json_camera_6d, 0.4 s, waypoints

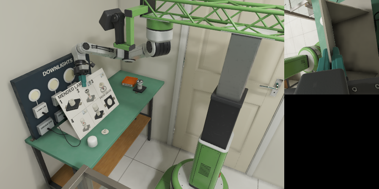R -373 -59 1281, 13 99 -2, -80 12 58, 7. Base. Camera 961, 2 -83 -55
{"arm": {"position": [-0.373, -0.059, 1.281], "rotation": [-0.581, 0.065, -0.811, -0.803, 0.119, 0.584], "gripper": 0.007}, "base": [0.000, 0.000, 0.000]}

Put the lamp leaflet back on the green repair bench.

{"arm": {"position": [-0.377, -0.031, 1.302], "rotation": [-0.583, 0.065, -0.810, -0.801, 0.120, 0.586], "gripper": 0.000}, "base": [0.000, 0.000, 0.000]}
